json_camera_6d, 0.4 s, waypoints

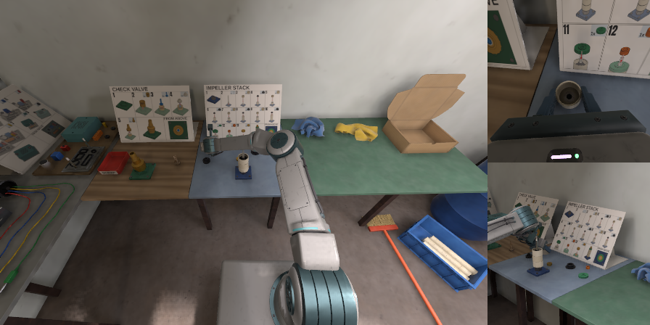R -178 -95 1037, -17 -9 98, 97 -16 15, 46. Camera 1525, 0 -67 -74
{"arm": {"position": [-0.178, -0.095, 1.037], "rotation": [-0.146, -0.983, -0.115, 0.975, -0.163, 0.153], "gripper": 0.046}}

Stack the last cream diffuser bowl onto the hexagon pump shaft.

{"arm": {"position": [-0.174, -0.103, 1.017], "rotation": [-0.146, -0.982, -0.116, 0.975, -0.163, 0.153], "gripper": 0.036}}
